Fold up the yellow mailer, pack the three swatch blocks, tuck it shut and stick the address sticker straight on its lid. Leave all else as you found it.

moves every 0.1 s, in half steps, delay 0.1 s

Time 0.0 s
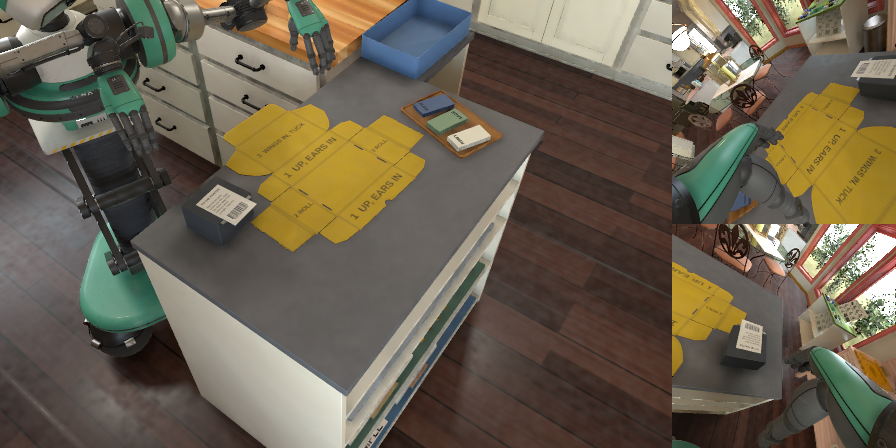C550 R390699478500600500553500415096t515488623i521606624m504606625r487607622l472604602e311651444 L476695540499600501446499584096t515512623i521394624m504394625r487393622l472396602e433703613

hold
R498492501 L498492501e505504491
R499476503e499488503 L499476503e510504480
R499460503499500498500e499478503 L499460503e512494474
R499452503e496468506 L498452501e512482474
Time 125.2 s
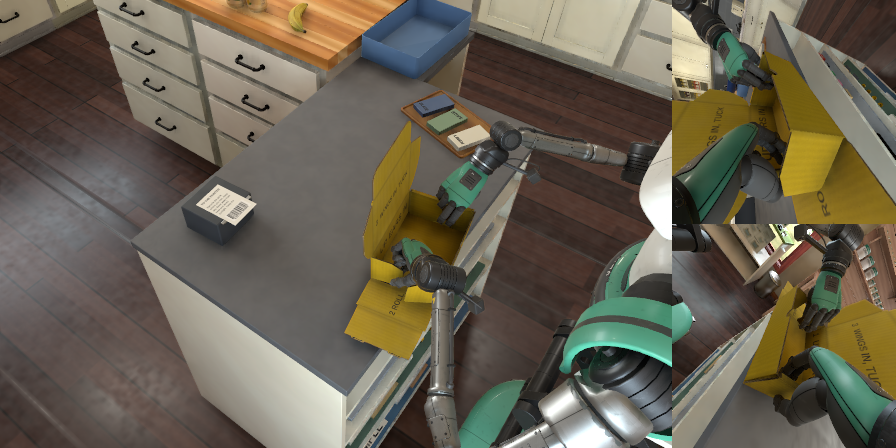C550 R561745458475596515440497420013t514534623i523560624m506563623r490544556l478542551e666715468 L529744415449584518466499406020t515471624i524435626m506436625r490460566l479461560e539716302

R504544505
R504546505t501500499
R505550506
R505552506
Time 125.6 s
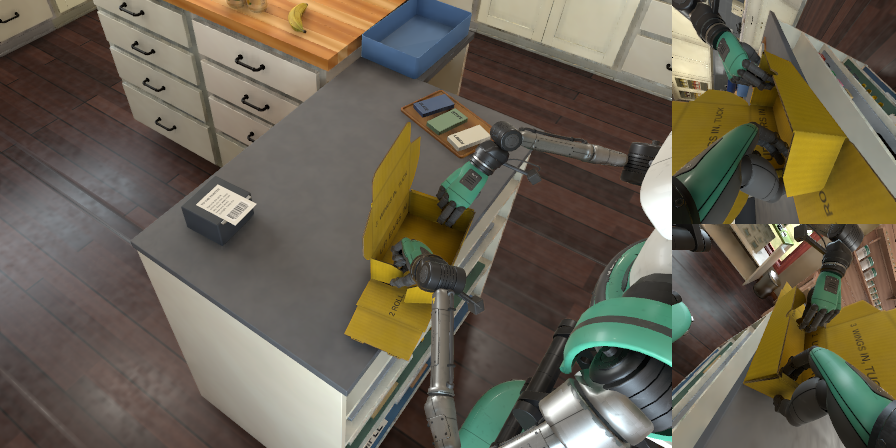C550 R561745458474596515440496420013t514533623i523560624m506563623r490545556l478542551e666715468 L529744415449584518466499406020t515471624i524435626m506436625r490460566l479461560e539716303

Rt500501500
R506554508 L495502506
hold
hold
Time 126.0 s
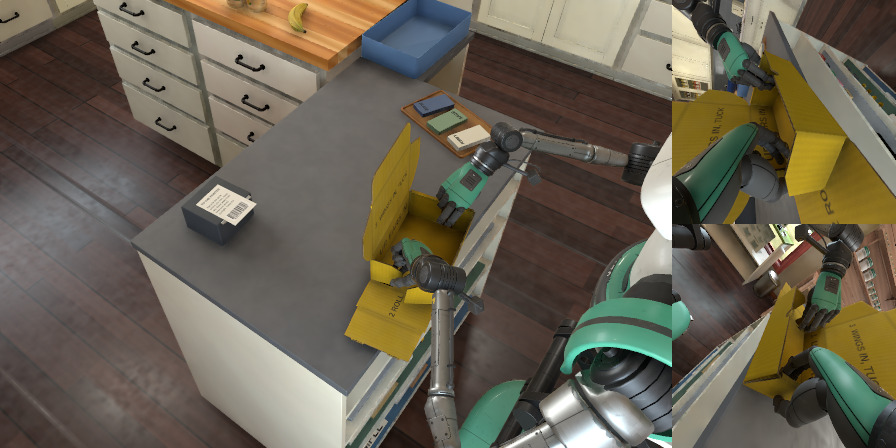C550 R561745458474595515440496420014t515533622i523560624m506563623r490544556l478542551e666715468 L529744414449584518466499406020t515471624i524435626m506436625r490460566l479461560e539716302

R508532507495502486500t500497501i500504501m500503501r500501505l500499501 L501458504t500503500i500497500m500497500
R506510508496502485500t500488501i500511501m500510501r500501508l501497503 L504416499499500498500t500509500i500492500m500491500
R505490506499502488500t500487502i501512502m500510502r500499511l500499504 L505418494500494490500t500514500i500487500m500486500
R502466506501502492500r500499510l501499503 L501440489501486479500t500517500i500484500m500484500
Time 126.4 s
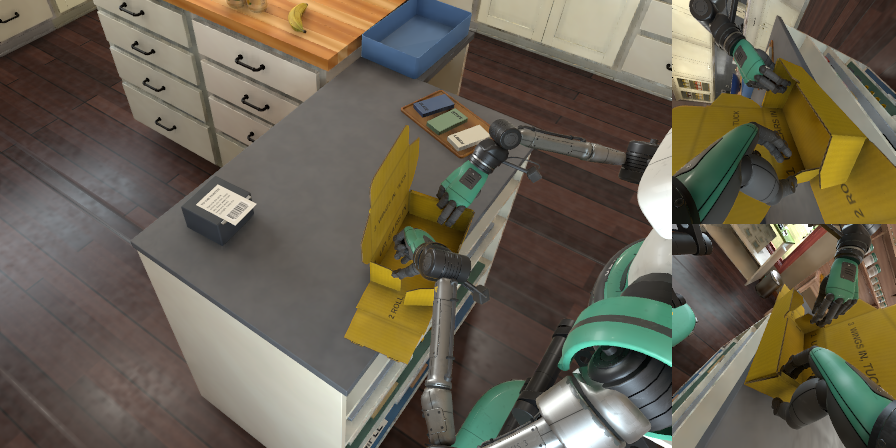C550 R562744459478596515439499420027t515526623i523568625m506569624r490545560l478540553e666714469 L530733414450585518466500406032t515476624i524430626m506430625r490460566l479461560e536714304

R504430502500504497500m500503501r500498510l501499505 L496462485502482473500t500517500i500483500m500483500
R502406493499510498500i500502500r500497501l501499504 L492480483502480470500t500517500i500483500m500483500
R486432465496520495500r500497497l500500504 L491492482501478469500
R465474441491528492500 L492496483501480469500e499494488
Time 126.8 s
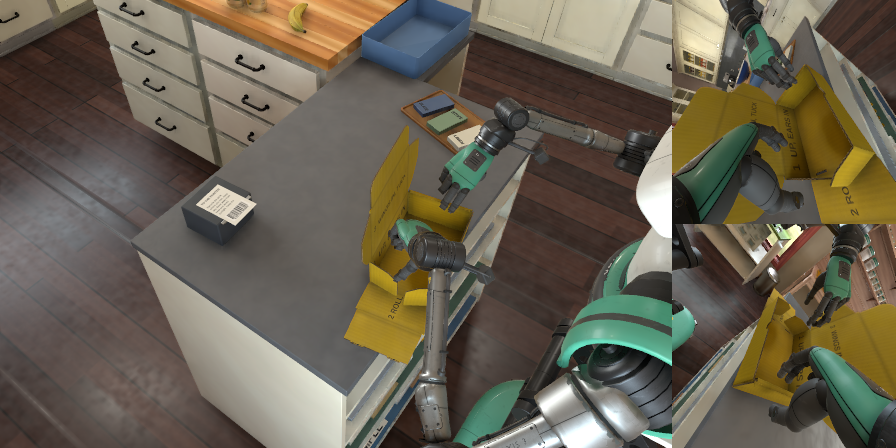C550 R562729458482597516435501424039t514519625i524574626m506574625r490542569l479539558e663710472 L529726411466593513480506402075t515498624i524408626m506408626r490460566l479461560e535712304

R458526446489524489500 L491498485501480469500
R462568466486516488500 L489498486502480470500
R470594488486508488500 L491500485502480470500
R480598500487502490500 L493500485501480469500
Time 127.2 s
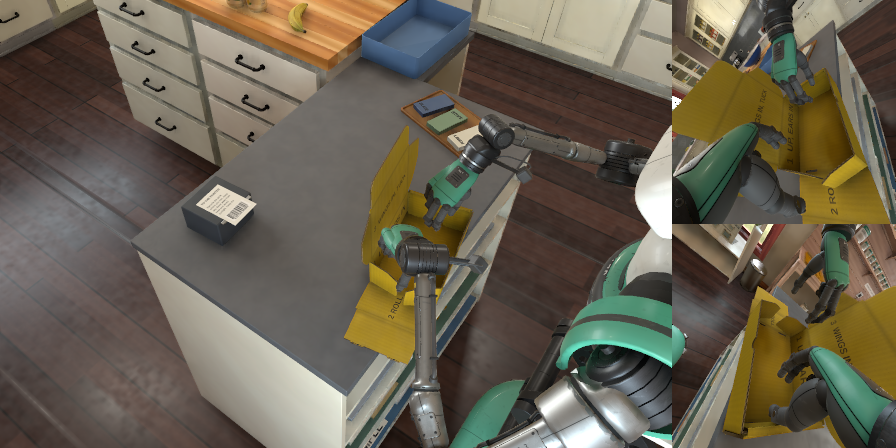C550 R554738448493599509424500435040t514520625i524574626m506574625r490540566l478539560e654714469 L528725407487599510498510401081t515501624i524405626m506405625r490460566l479461560e535711301

R490570503 L493500485501480469500
R497538500 L492500483502478470500
R500522500500500500500 L489500483502478470500
R503530500t501500500 L489504483502480470500
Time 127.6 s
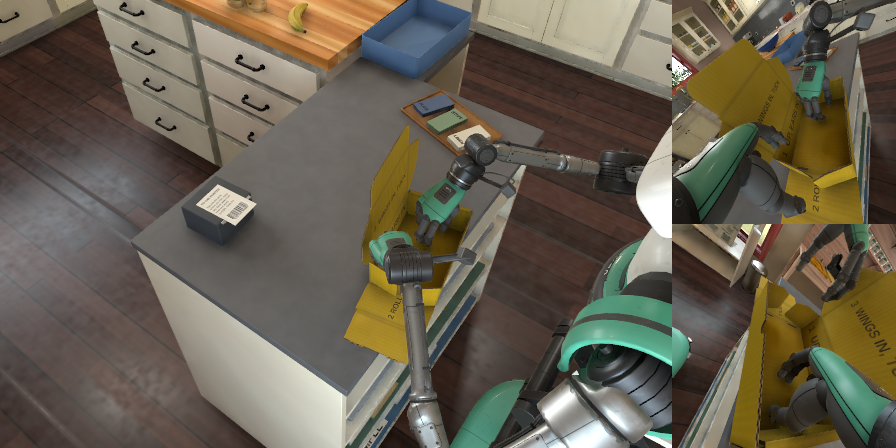C550 R552749448496600505424500436040t514519625i524573625m506574625r490540566l478539560e652718466 L527725404508599512516510402081t515501624i524405626m506405625r490460566l479461560e537712298

Rt501501500 L489506486502480470500
L487508487502480470500
Rt502502500i501502500 L487512487502480470500
R504530502 L486514485502478470500
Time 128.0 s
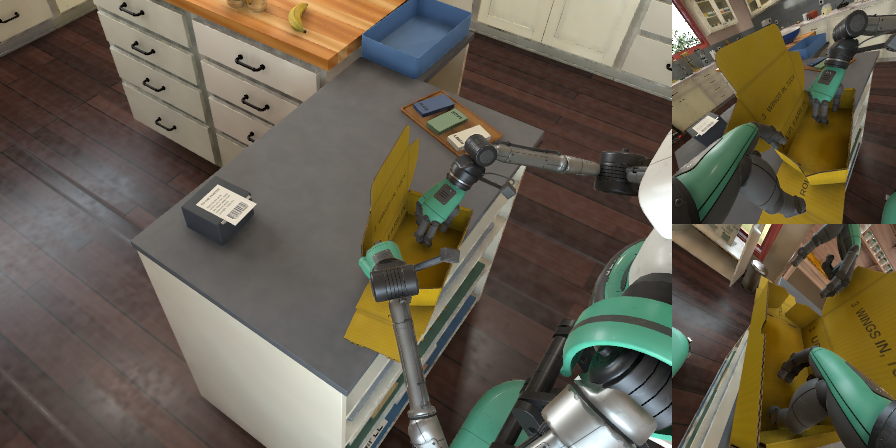C550 R552749448496600505423500436040t514518624i523573625m506574625r490540566l478539560e652718465 L526726400528595516533507406081t515501624i524405626m506405625r490460566l479461560e539712294

Ri501503501 L486518485504478472500
L486526485506478472500
Rt502503500 L485544487508476474500
Ri500503501 L481560489510474477500
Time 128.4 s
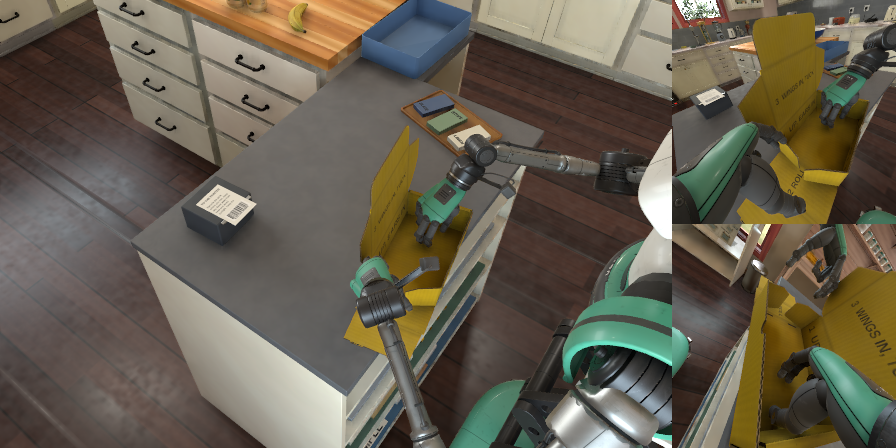C550 R552749448496600505423500436040t514518624i524573625m506574625r490540566l478539560e651718465 L524730397544586526550501413081t515501624i524405626m506405625r490460566l479461560e543714289

L488570497511474481500
R503530500t503503501 L494570505511478484500
L498546507505486491500
Rt503504501i501504501
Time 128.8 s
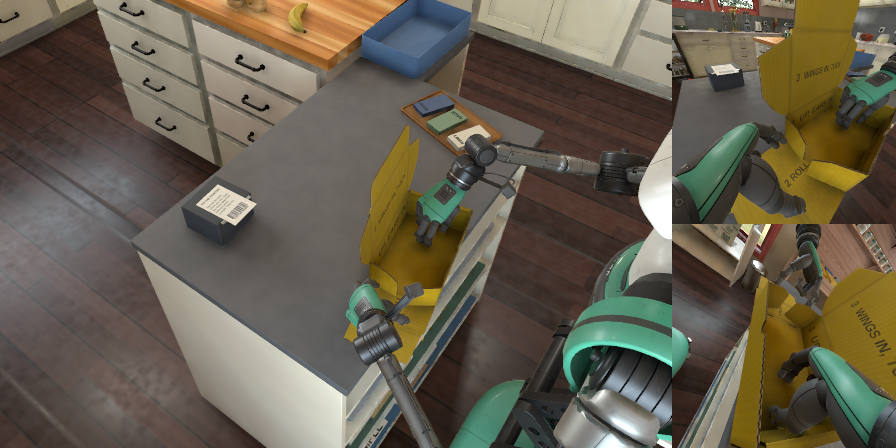C550 R552749448496600505423500436040t514518624i523573625m506574625r490540566l478539560e652718465 L523744396549577541564500423081t515501624i524405626m506405625r490460566l479461560e552719284

L497504502
Rt503504500
L498502504500498500500
Rt503504500i500504501 L509502508499486498500
L521500514499474498500
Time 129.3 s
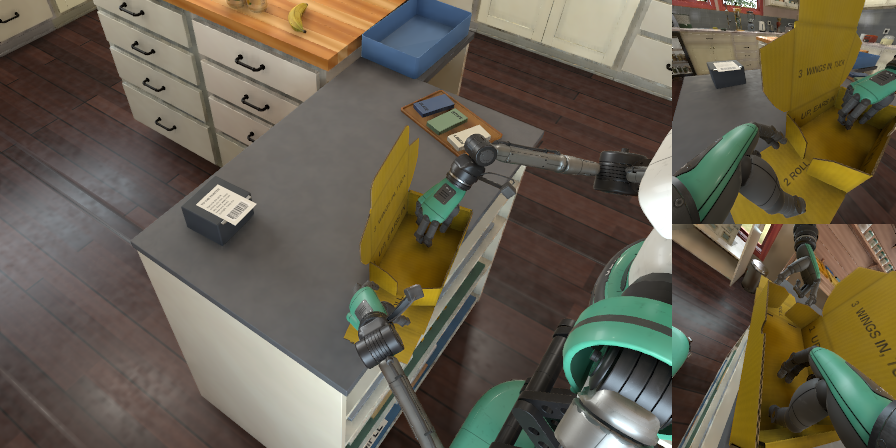C550 R552749448496600505423500436040t515519625i524574625m506574625r490540566l478539560e651718465 L523744397549577542565500424081t515501624i524405626m506405625r490460566l479461560e554720284

L527500535500478500500
Rt504504500i500505501 L526500553
L525502559500492500500
L524502554500486500500t500503500i500496500m500497500
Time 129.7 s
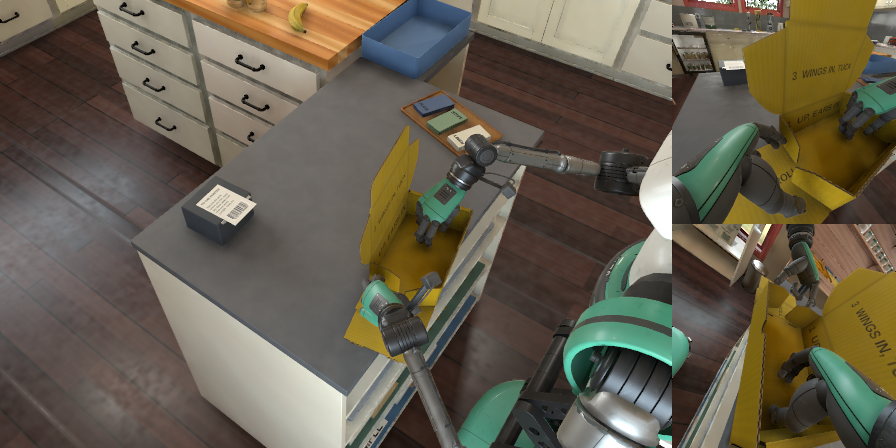C550 R552749448496600505424500436040t514519624i523574625m506574625r490540566l478539560e651718465 L529744403543577548575500434081t515501624i523405626m506405625r490460566l479461560e557724287

L526502550500484500500t500506500i501492499m500494500
L528502549500482500500t501507500i501492499
Rt504505500 L526502550500480500500t502506499
Rt505505500i501506502 L525502549500482500500t504503499i500500501m501496499
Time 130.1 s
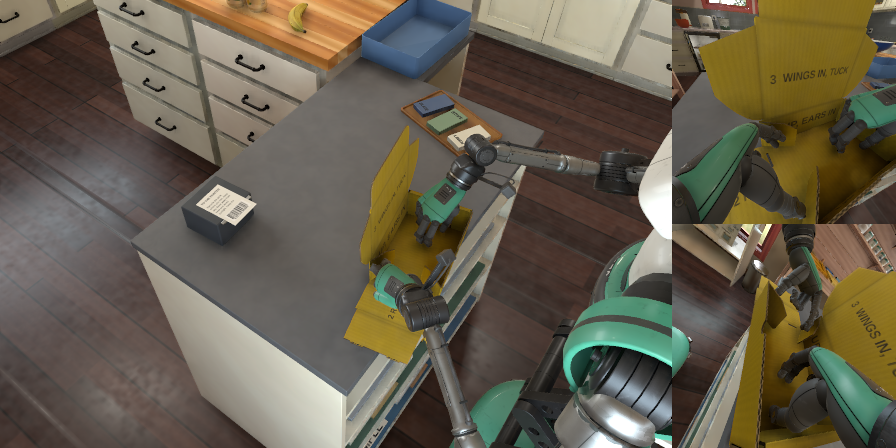C550 R552749448496600505424500435040t514519625i523573625m506574625r490540566l478539560e651718465 L534744414537577553582500443092t512507624i524398625m505401626r490460566l479461560e561731297

L514502532500488500500
Lt503502500
Lt502501500i500499499m501500500
L496502498499502498500t500493502i500501500m500505501r500500499l500500499
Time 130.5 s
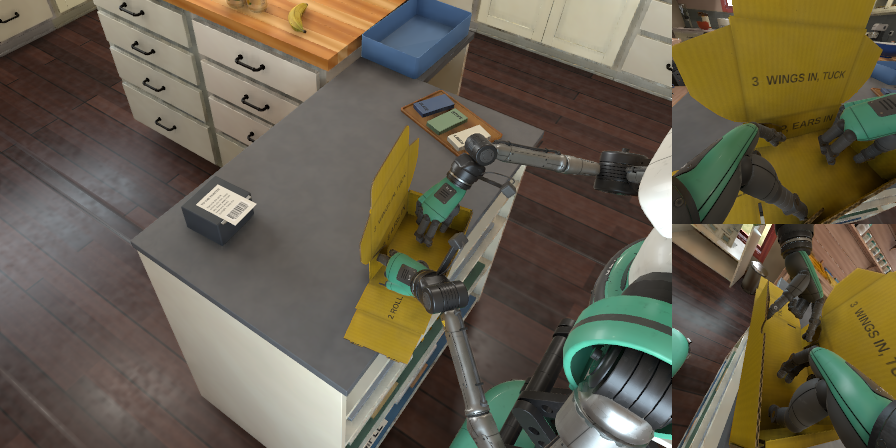C550 R552749449495600504424499435040t515519625i524573626m506574625r490540566l478539560e652718465 L538744421531577556587500451093t515507624i524400626m506398625r490460566l479461560e565736304

Ri500507500 L485502481499508498500t500480503i499506501m500511500r500500497l500500497
L472502461500514500500t500466502i499512502m499517500l501500497
L467502450500518500500t501466498i499513501m500516498r500500497
L467502450500520500500t501475495i500510499m500512498r500500497l501499498
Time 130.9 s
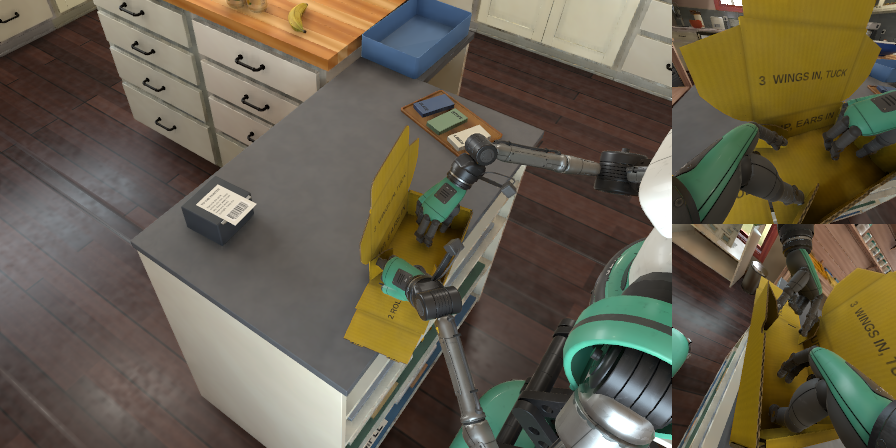C550 R552749449496600505424500435039t515520624i524574626m506574625r490540566l478539560e652718465 L536744416535577554584500446061t515487628i523411628m506411625r490460563l479461557e563733299

L468502452499518498500t501487494i500508497m500507499l501500498
L465500448500516497500t499520499i502498496m500501501r500500504l500501504
L463494430503510498500t499528501i501492497m500493501
L466488413506502495500t499512501i501503499m500504501l500500503
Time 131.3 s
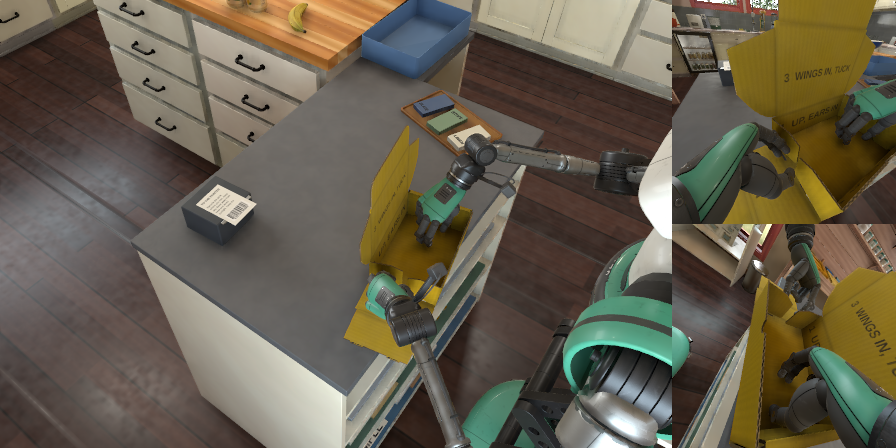C550 R552749449496600505424500435040t515520624i524574625m506574625r490540566l478539560e651718466 L529744405542576549576500435029t516467623i523424626m506422624r490460562l479461556e557724287

L484492417516496488500t499505500i500502500m500501501
Rt505504499 L503500429525492483500t500506500i500496500m500496500
L515506438528490481500t500513500i500487500m500487500
L517510444529490478500t500517500i500484500m500484500
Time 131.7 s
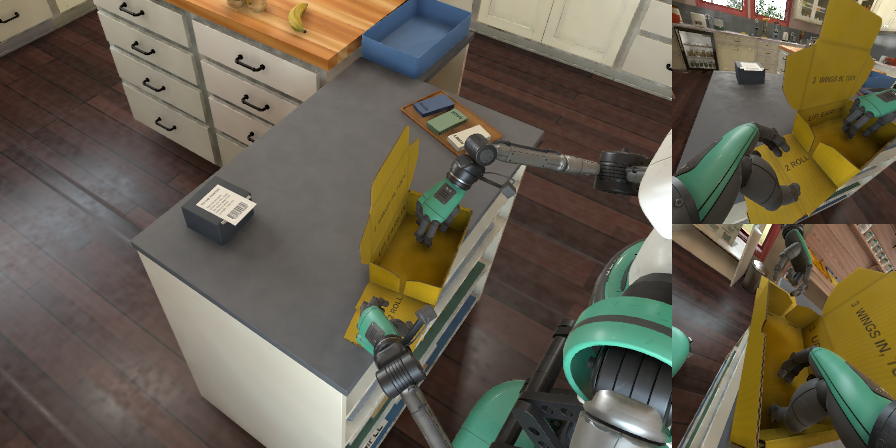C550 R552749449496600505424500435040t515519624i524574625m506574625r490540566l478539560e651718466 L526742387546567558578502437050t515486624i524421626m506420625r490460566l479461559e565715270

Rt505505500 L518510445529490478500i500488500m500488500
L520510447530488480500
L520510447530488480500
Ri500507501 L520510447530490480500
